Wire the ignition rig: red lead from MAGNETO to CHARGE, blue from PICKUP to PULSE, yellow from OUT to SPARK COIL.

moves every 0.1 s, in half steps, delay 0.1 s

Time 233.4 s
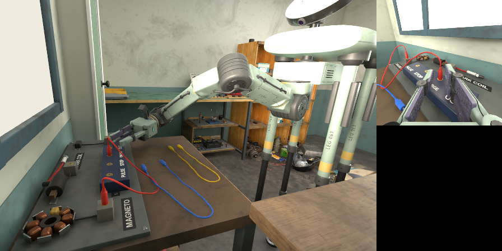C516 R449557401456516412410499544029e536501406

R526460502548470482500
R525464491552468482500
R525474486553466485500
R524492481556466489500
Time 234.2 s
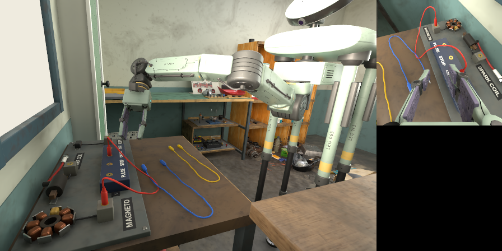C516 R459550396500580440400499499040e542499399

R528522476555466507500
R528522476554468508500
R529524479553468512500
R528530481549470514500
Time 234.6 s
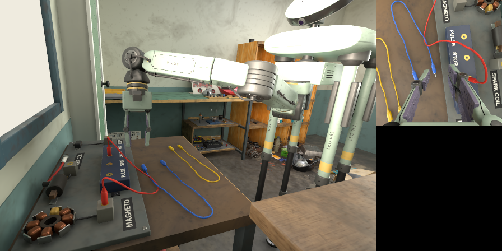C516 R465554392506597476403499475040e548505389

R526538484544472514500
R519540490532478512500
R513542493522484509500
R506530497512492504500
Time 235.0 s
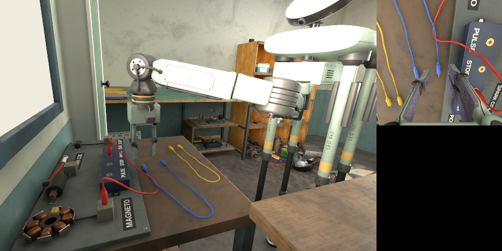C516 R469562389498600504410500457040e559514378

R504518497506498501500
R502508501502500501500
hold
R500500500
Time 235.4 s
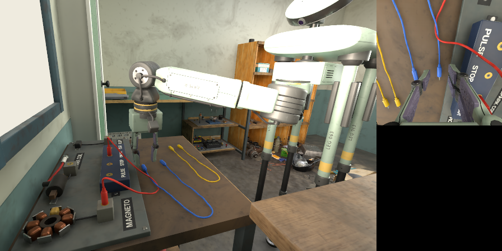C516 R470565389496600508411500455040e562518375

hold
R500502500500500500480
R500512500
R500522500
R498532499
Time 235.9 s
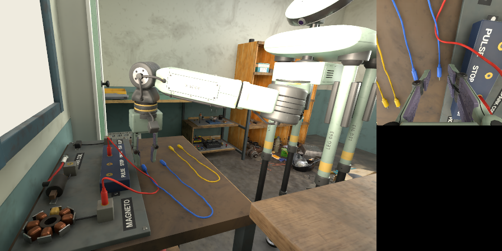C516 R470566389496600508411500455035e562518375

R498532499
R500526500
R500516500
R500508500
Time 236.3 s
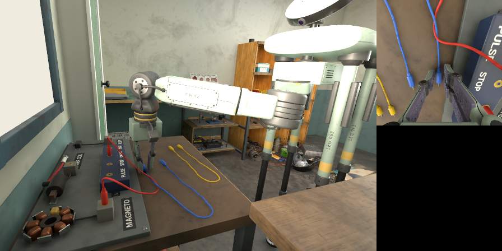C516 R470572389496600508411500455020e562521374

hold
R500504500500500500480
hold
hold
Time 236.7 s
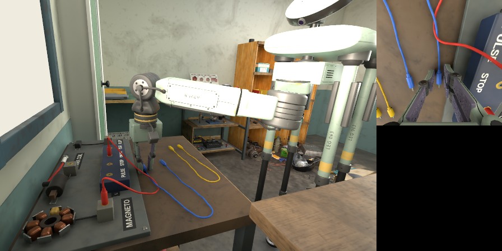C516 R470573389496600508411500455020e562521374

hold
hold
hold
hold
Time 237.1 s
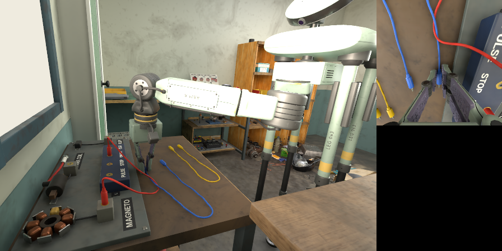C516 R470573388496600508411499455011e562521374

hold
R502498501
R501490503499502497500
R498474508495504497500
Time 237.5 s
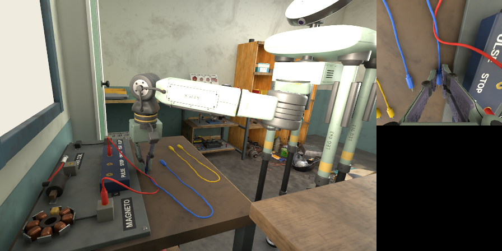C516 R470573389496600508411500455010e562521374

R493458512491508495500
R485450524481514492500
R477450535472520490500
R464454551461528488500
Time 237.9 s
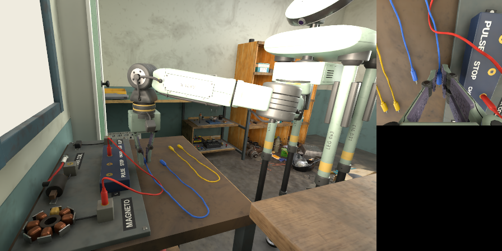C516 R469565391500600501408500461010e558516378

R458460559455534487500
R455464564449536489500
R457468565449536494500
R456468567447538497500
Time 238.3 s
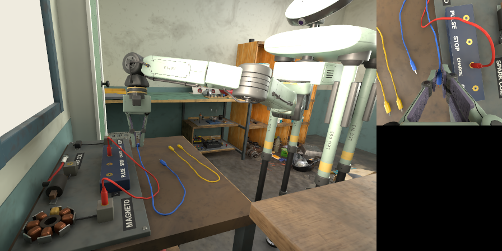C516 R461557402505595470402500482010e544505393

R457472568448538500500
R457476572449538503500
R459482573449536507500
R461490570450536510500
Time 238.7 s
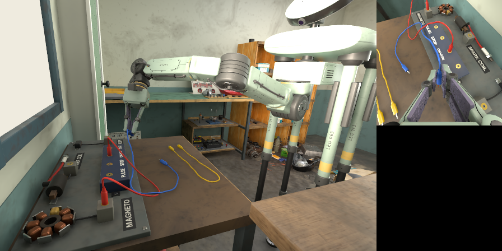C516 R452551417493578438400499510010e534499409

R462496573451538512500
R464500573450538517500
R467502571453536520500
R467504566457536522500
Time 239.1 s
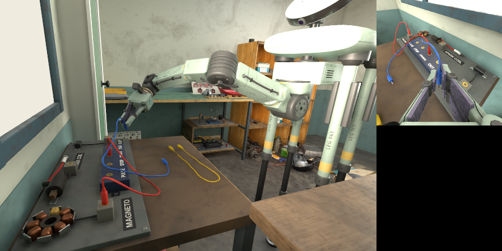C516 R444550432469550419407499536010e529498422

R466506561458536523500
R464510538466530521500
R462514512476522516500
R461516480485514510500
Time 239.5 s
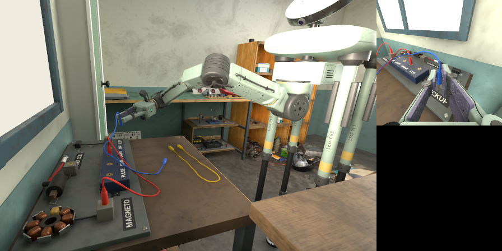C516 R437551443443518420418499557010e525500431

R462516464492508507500
R466514462
R475510471499502502500
R487506482
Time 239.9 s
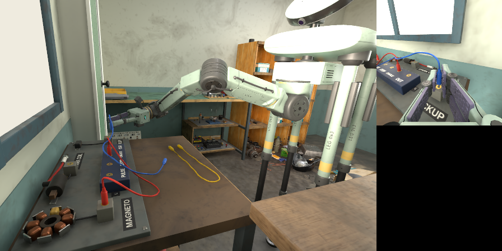C516 R429554438437509422422499563010e524504430

R494502490
hold
hold
R500500500
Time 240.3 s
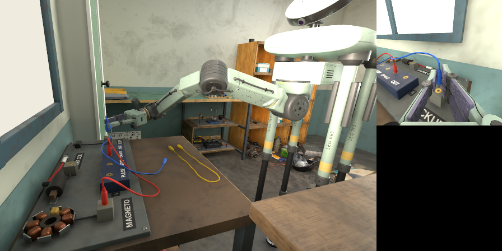C516 R427555435437509423422499563010e524505429

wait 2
R500504500
R503508499
R503512499
R503516499
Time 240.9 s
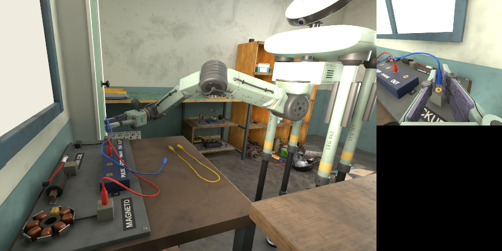C516 R427556435437509423422498563010e524505429

R500516500
R500516500
R500512500
R500512500
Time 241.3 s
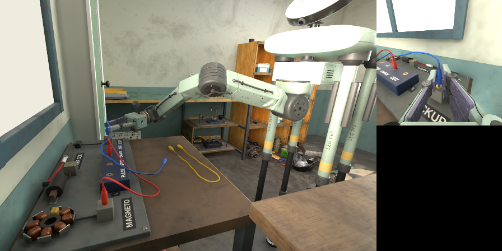C516 R427558435437508423422498563010e523507429

hold
hold
R500510500
R500514500
R500522500
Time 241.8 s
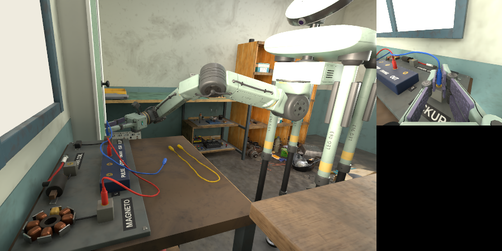C516 R427559435437508423422498563010e523508429

R500528500
R500530500
R500526500
hold
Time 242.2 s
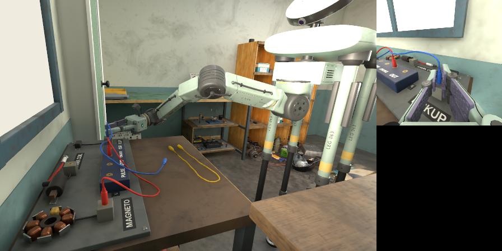C516 R427561435437506423422498563010e522510430

hold
R498518499
R498512499
R498504499e502490501
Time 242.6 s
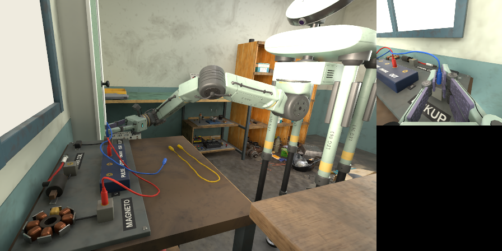C516 R427561435437506423422498563010e522510430

R498498499e504486502
hold
R500498500
hold
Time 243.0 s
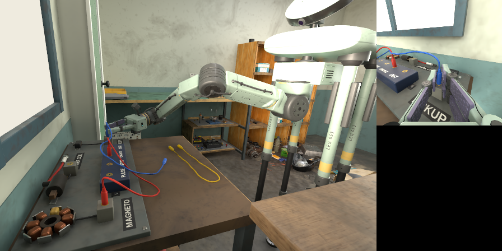C516 R427561435437509423422499563010e523508430

hold
hold
R500500500
R500500500500500500510
R500502500
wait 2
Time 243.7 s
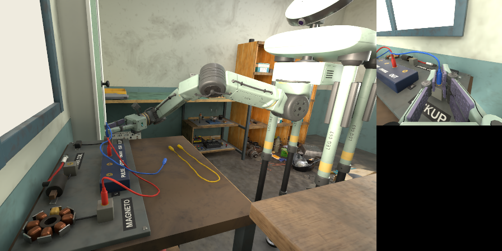C516 R427560435437509423422499563014e523508430

R500500500
R504498505
R509494509
R521488520501498498500
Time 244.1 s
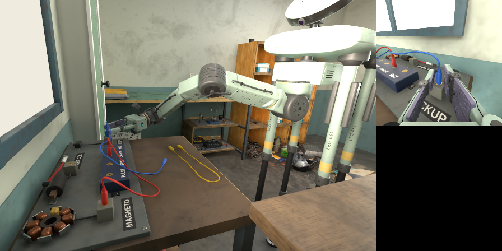C516 R427561435437509423422499563020e523508430

R534484525507496495520
R550474517518492487500
R560466498527486478500
R568456477539482473500
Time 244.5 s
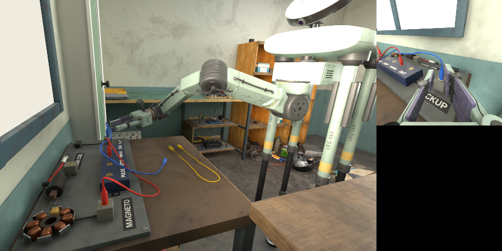C516 R434557440440516422421498561025e524503429

R572458461548478469500e547456423
R571468447554476465500e549482406
R567486442555476468500
R566502435559474470500
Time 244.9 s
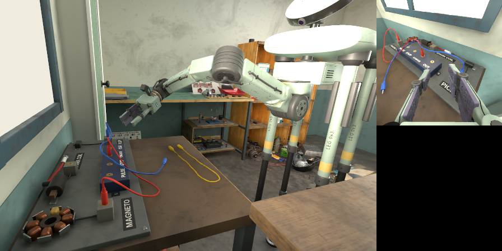C516 R448549433457551425413498549040e534495414

R566514435558476472500
R568520432560476475500
R569524430561474478500
R569526430562474481500e570534415
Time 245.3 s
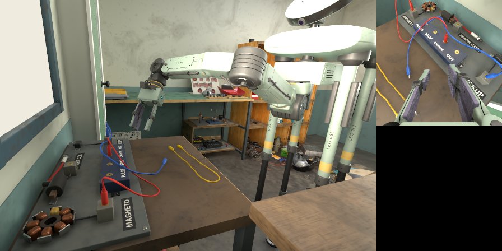C516 R462551420481584449406499533040e545497396

R568528434561476482500e574540419
R566534440558478488500
R557538447552480491500
R546544459540484492500
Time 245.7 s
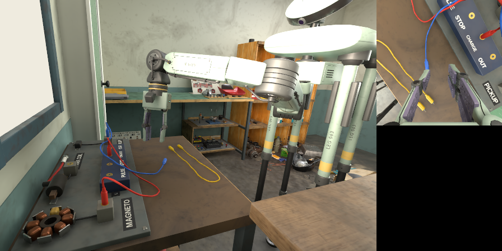C516 R476556407497599486401499517040e560505379

R532542474528488494500
R515532488513494498500
R507520495505498498500
hold
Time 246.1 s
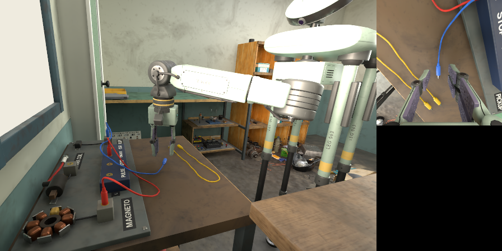C516 R483564401500600508400500508040e569515372

hold
hold
R500512500500500500480
R500522500
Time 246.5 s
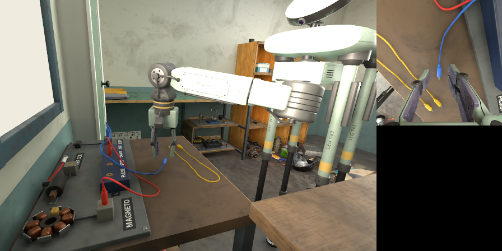C516 R483565401501600509400500508040e569515371

R500532500
R500532500
R500526500
R500518500500498500500
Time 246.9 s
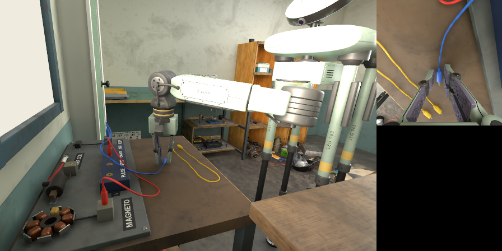C516 R483572401501600509400500508020e570518371

R500508500
hold
hold
R500506500500500500480
hold
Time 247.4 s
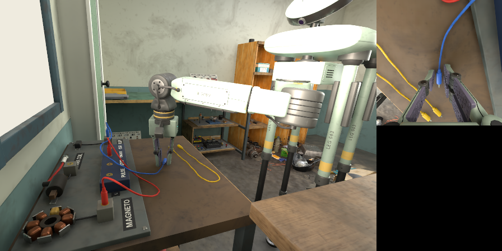C516 R483572401500600509400500507020e570519371

hold
R503504499
hold
hold
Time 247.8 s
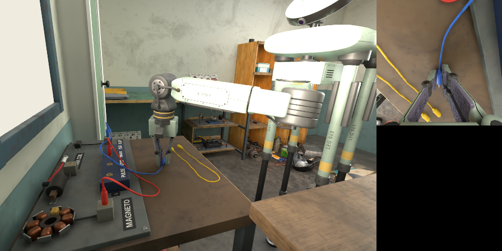C516 R483573401500600508400499507011e570519371

hold
hold
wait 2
R500498500
R498490499498500499500
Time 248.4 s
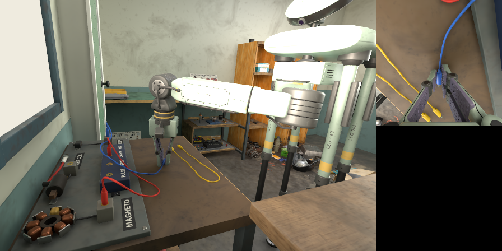C516 R483573401500600509400499507010e570519370

R494470495493502501500
R491452491486504501500
R483442484471508503500
R477444479459512505500
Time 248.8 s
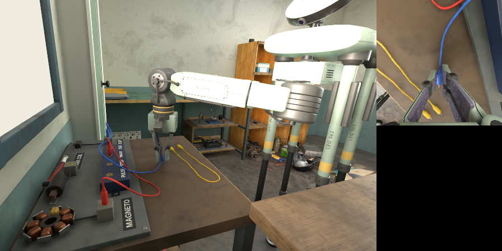C516 R482567400500600504400500508010e569515372

R469448473446514508500
R468456470441516510500
R467460472437518512500
R467462472435518516500
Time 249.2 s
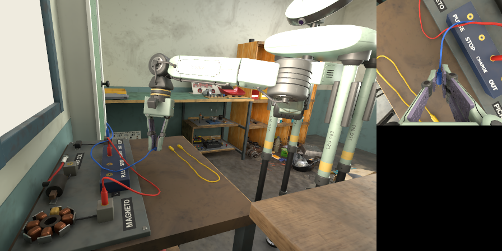C516 R477557395494595470402500518010e564502378

R467468472436518518500e484478521
R469478473438518519500e486502509
R468490470439518522500e486504509
R470496471440518525500
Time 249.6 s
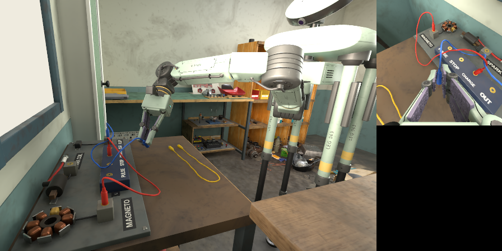C516 R470550389478571433405499531010e561496383

R471500469441518526500
R472504467443516527500
R469510461451514524500
R469514456460512520500
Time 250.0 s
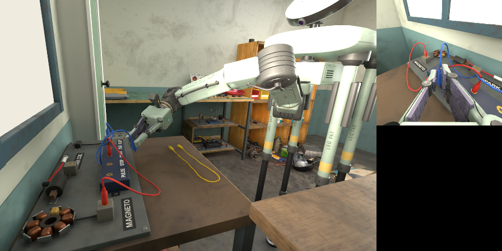C516 R464550382460533415409499542010e557496385

R467516447475508514500
R468518445486506509500
R472516449494502503500
R479512462
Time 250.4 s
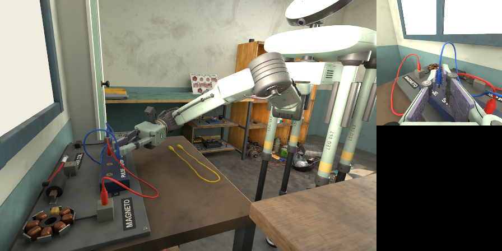C516 R457553372452510413412498548010e554501385

R487506477
R495502488
R498500495
hold
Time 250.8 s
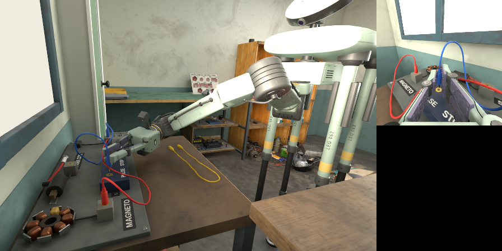C516 R454555366452509413412499548010e554504384

hold
hold
R500504500
R500508500
R500512500
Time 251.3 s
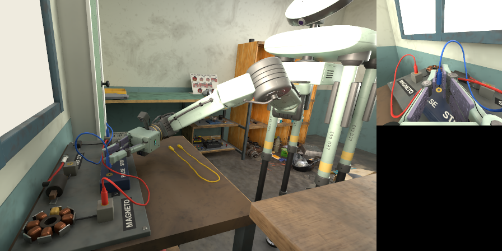C516 R454555366452509413412498548010e554504384

R500514500e495504502
R500516500e495504502
R500514500e495506502
R500514500
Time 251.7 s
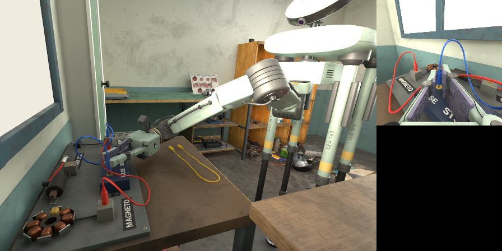C516 R454558366452508413412498548010e553505384

R500510500
R500506500
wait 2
R500510500
R500514500
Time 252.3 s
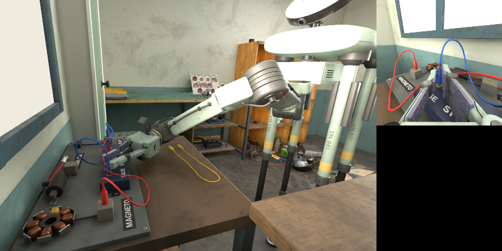C516 R454559366452508413412498548010e552506385

R500520500
R500526500
R500528500
R500526500
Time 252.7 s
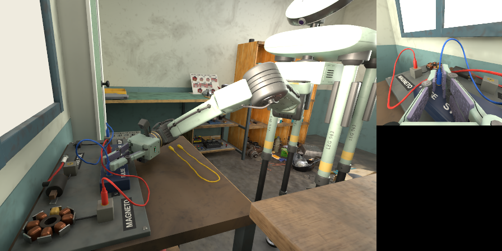C516 R454561366452507413412498548010e552508385

R500526500504502497500
hold
hold
R498518499
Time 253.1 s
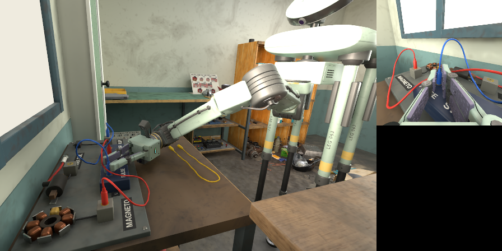C516 R454561366451505413413497548010e551508384

R498512499
R498504499
R498498499
hold
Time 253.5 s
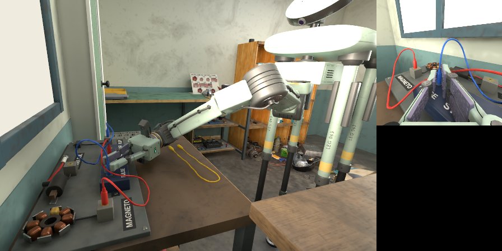C516 R454561366451507413413498549010e552508384

hold
R500500500
R500502500500500500510
hold
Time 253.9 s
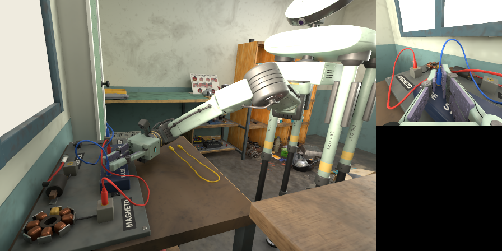C516 R454561366451508413413498549010e553507384

hold
hold
hold
R503498504
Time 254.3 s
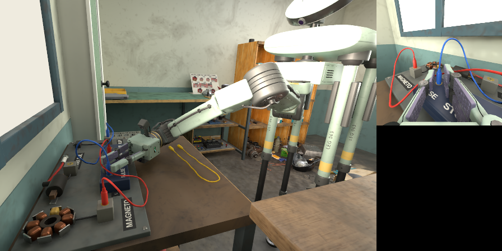C516 R454561366451508413413498549020e552507384

R505494512
R515490528503498499500
R524484544506496497520
R529476561515488492500e497472514
